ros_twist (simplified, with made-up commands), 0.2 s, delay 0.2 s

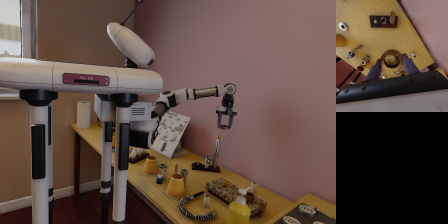R 782 92 338, 0 0 -100, 97 -24 0, 57. Base. Camera -78 -919 637, 42 89 -19, 91 -41 9

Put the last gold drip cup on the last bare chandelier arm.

twist: {linear: {x: -0.003, y: 0.003, z: 0.007}, angular: {x: 0.00, y: 0.00, z: 0.00}}
gripper: {position: 0.055}
cmd_vel: {linear: {x: 0.000, y: 0.000}, angular: {z: 0.00}}
